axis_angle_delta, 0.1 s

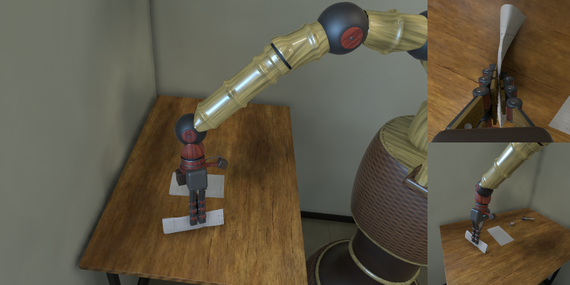R 342 657 44, -21 8 -98, 91 -34 -22, 1. Camera -174 1039 834, 60 -50 -62, -62 -78 3

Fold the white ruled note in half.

position: 0.5 -0.1 -0.2; rotation: 0.37 0.93 0.00 10.8; gripper: 0.0
